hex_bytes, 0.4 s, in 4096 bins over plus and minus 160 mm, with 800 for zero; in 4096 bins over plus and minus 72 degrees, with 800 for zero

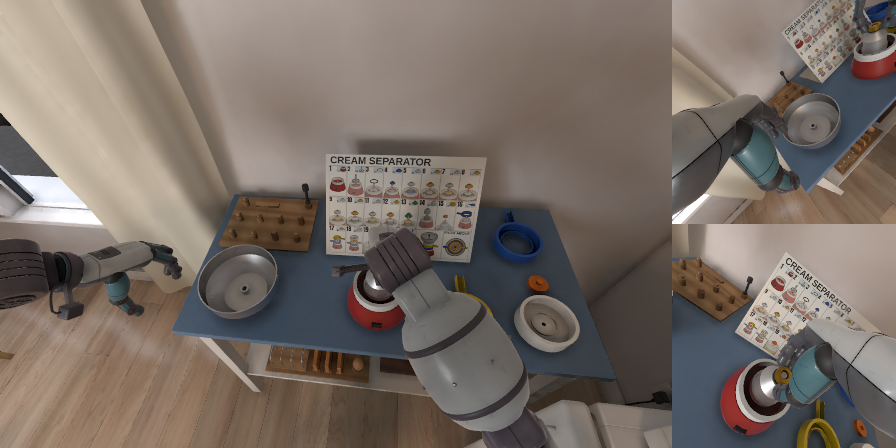R 65 646 406, 2 100 3, 8 -3 100, 34, tips 21 31 153, 34 85 154, 9 86 154. L -421 590 338, 0 100 0, -42 0 -91, 76, tips 21 -9 153, 34 -106 154, 9 -106 154. Base. Camera 810, -4 76 65, 100 6 0

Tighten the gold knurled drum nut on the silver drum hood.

7FF7F6801809829378B5C7FF81180180080F8018008008008008008008008008005A4800800800800800800800800800800800800
